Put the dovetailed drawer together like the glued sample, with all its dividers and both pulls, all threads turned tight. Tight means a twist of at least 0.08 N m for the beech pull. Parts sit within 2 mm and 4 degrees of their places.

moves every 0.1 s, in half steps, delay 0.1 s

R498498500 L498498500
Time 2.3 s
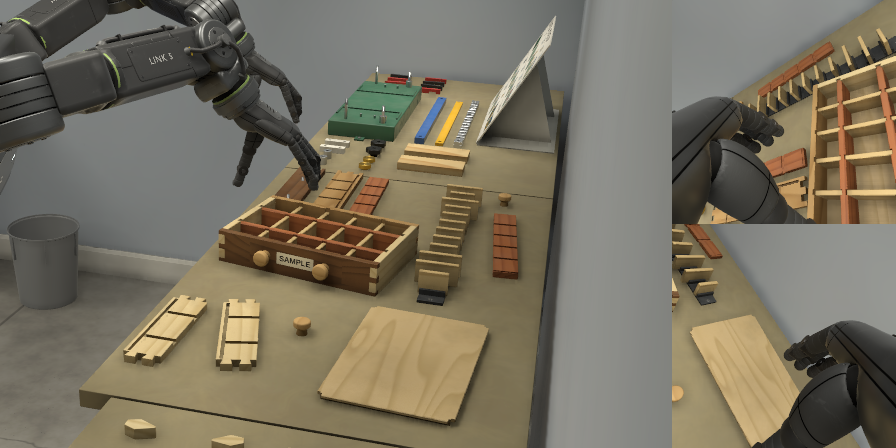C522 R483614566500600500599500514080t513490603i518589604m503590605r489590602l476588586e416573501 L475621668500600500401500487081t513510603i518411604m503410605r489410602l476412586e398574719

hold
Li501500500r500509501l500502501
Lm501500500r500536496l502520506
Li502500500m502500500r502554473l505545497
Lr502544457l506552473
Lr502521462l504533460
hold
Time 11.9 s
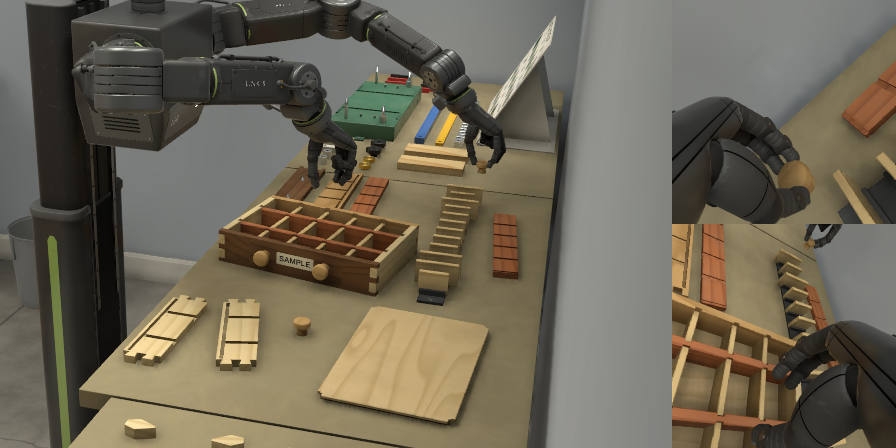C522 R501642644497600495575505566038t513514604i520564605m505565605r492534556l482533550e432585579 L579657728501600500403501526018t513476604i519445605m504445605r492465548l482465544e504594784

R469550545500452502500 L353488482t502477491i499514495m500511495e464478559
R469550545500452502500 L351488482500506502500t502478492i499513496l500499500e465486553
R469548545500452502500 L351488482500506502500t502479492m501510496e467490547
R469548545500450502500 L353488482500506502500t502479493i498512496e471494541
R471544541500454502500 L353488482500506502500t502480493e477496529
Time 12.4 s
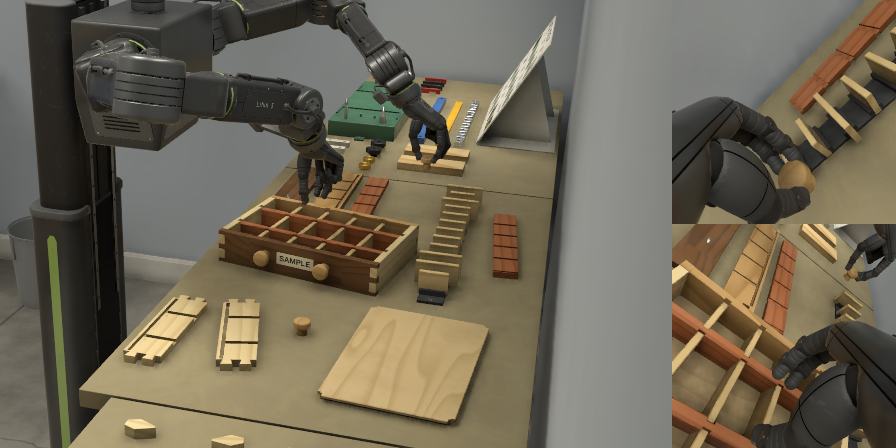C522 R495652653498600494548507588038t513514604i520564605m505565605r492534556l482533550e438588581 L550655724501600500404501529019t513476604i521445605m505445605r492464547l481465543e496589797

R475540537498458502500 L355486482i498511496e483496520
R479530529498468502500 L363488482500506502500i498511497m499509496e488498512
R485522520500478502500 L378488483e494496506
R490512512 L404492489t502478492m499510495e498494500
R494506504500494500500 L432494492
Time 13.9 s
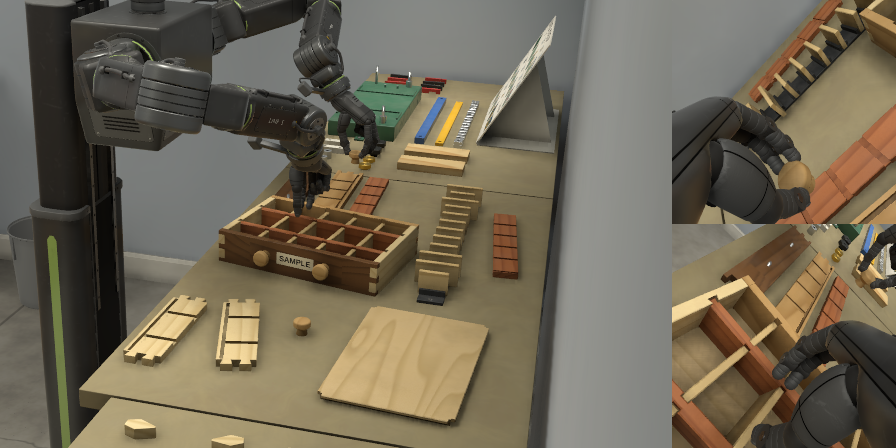C522 R491659660498600492523508597038t513514604i520564605m505565605r492534556l482533550e446591584 L516652720499600500406500533019t513476604i520445605m504445605r492464547l481465543e492588801

Lt502479492i498512496
R496498502 Lt502478492
hold
Lt503477492m500511496
hold
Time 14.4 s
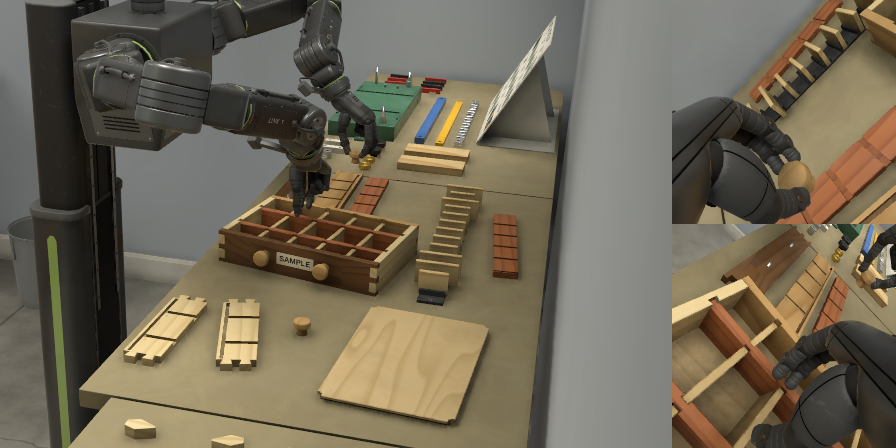C522 R491659660498600492523508597038t513514604i520564605m505565605r492534556l482533550e446591584 L516652720499600500406500533019t513476604i520445605m504445605r492464547l481465543e492588801

hold
Lt502478492 B498503500
B494512500
R496498502 B488524500
B482536499
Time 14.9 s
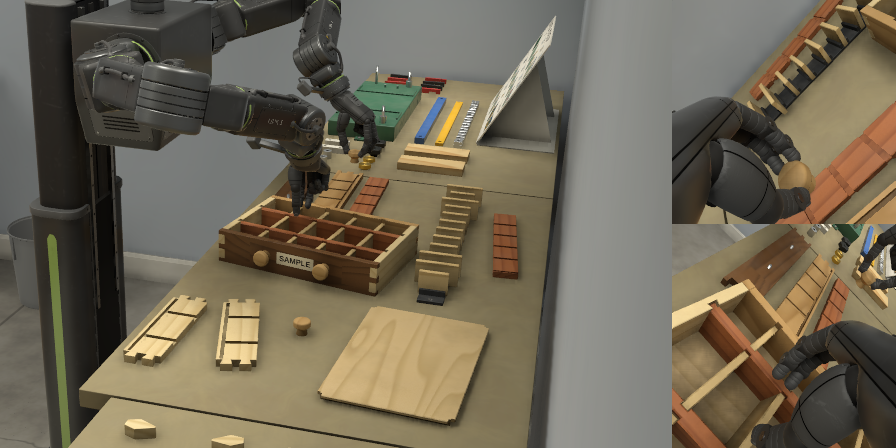C522 R490660662498600493523507597038t513514604i520564605m505565605r492534556l482533550e445591586 L515652722499600500406499533019t513476604i520445605m504445605r492464547l481465543e491588804

B477546499
B474552500
B473554500
B474553499
Lt502479493m501510496 B476548499
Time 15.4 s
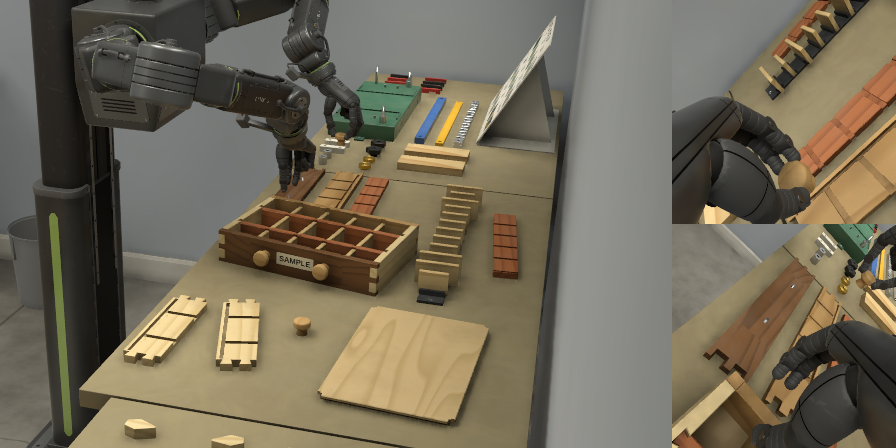C522 R483659692498600492523508597038t513514604i520564605m505565605r492534556l482533550e439591613 L508652752500600500406500533019t513476604i520445605m504445605r492464547l481465543e485588830

B479541500
B484531500
Lm499509496 B491519500
Lt503479493i497511497m499509496
hold
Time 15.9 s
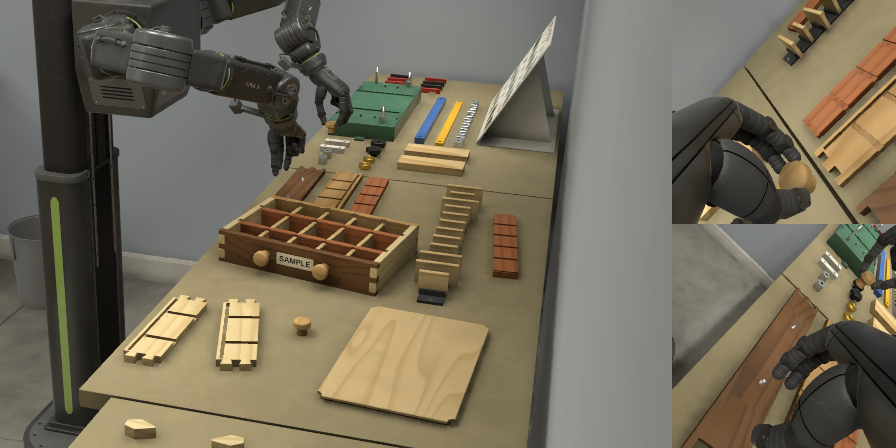C522 R478659711498600492523509597038t513514604i520564605m505565605r492534556l482533550e433592634 L504652771500600499406500534019t513477604i521445605m505445605r492464547l481465543e481588851

hold
hold
hold
hold
hold
